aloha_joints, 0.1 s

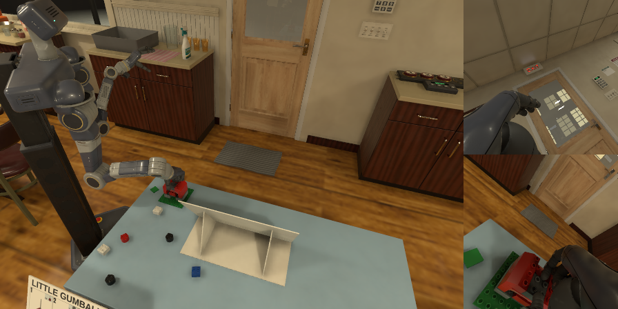R joints 23 1 16 106 37 -100 -75, 357 -285 87, -1 0 -100, 70 71 -1, 11, tips 18 28 106, 18 64 106, 6 45 63, -10 43 56, -22 42 51. L joints 24 7 17 130 43 -39 -31, 467 389 449, 89 24 -37, -36 -9 -93, 96, tips 15 12 123, 21 -106 124, 4 -106 125, -13 -107 122, -28 -104 102. Torso joints 590. Base. Camera 187 -1177 955, 37 70 -61, 89 -45 3
[0.419, 0.114, 0.302, 2.275, 0.756, -0.685, -0.543, 1.00, 0.015, 0.012, 0.123, 0.021, -0.106, 0.124, 0.004, -0.106, 0.125, -0.013, -0.107, 0.122, -0.028, -0.104, 0.102, 0.398, 0.016, 0.279, 1.847, 0.642, -1.747, -1.314, 0.12, 0.018, 0.028, 0.106, 0.018, 0.064, 0.106, 0.006, 0.045, 0.063, -0.010, 0.043, 0.056, -0.022, 0.042, 0.051, 0.590, 0.000, 0.000, 0.000]

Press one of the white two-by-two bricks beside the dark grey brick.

[0.419, 0.112, 0.301, 2.274, 0.758, -0.683, -0.545, 1.00, 0.015, 0.012, 0.123, 0.021, -0.106, 0.124, 0.004, -0.106, 0.125, -0.013, -0.107, 0.122, -0.028, -0.104, 0.102, 0.399, 0.029, 0.280, 1.876, 0.644, -1.782, -1.292, 0.13, 0.018, 0.028, 0.106, 0.018, 0.066, 0.107, 0.006, 0.044, 0.070, -0.010, 0.040, 0.060, -0.022, 0.040, 0.055, 0.590, 0.000, 0.000, 0.000]
